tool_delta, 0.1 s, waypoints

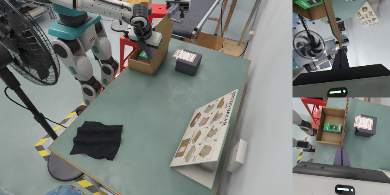R 21 511 709, 18 90 39, 90 1 -44, 2. L 115 407 914, -43 0 -90, 90 -10 -43, 2. Base. Camera 1390, 0 75 66, 100 0 0

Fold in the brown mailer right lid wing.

R501500500500500499498 L501488501501500528498 B500500500
